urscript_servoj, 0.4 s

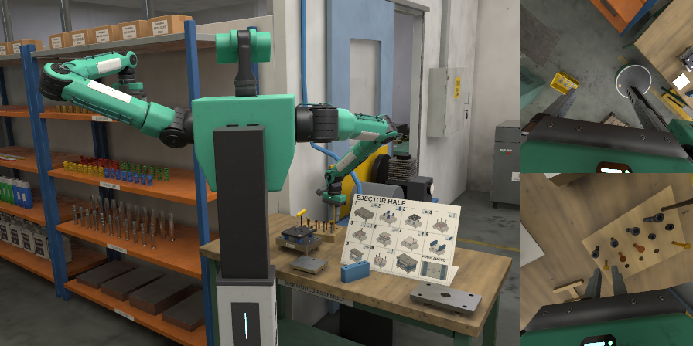R joints 80 40 -123 79 -90 50 -96, 610 -322 97, 0 1 -100, 68 74 0, 20. L joints 42 123 -18 120 125 -100 16, 301 504 643, 0 0 -100, 0 -100 0, 110. Torso joints 866. Base. Camera -1424 -196 773, 97 11 -22, 10 -99 -4
servoj([1.4011, 0.7046, -2.1405, 1.3812, -1.5784, 0.8747, -1.6820]) # right
rq_move(209) # right
servoj([0.7251, 2.1413, -0.3152, 2.0979, 2.1865, -1.7433, 0.2869]) # left
rq_move(0) # left
set_torso([0.866])
set_base([0.000, 0.000, 0.0000])

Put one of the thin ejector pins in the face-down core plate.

servoj([1.3884, 0.6938, -2.1418, 1.3661, -1.5838, 0.8682, -1.6793]) # right
servoj([0.7237, 2.1408, -0.3144, 2.0974, 2.1862, -1.7433, 0.2871]) # left
set_base([0.000, 0.000, 0.0001])
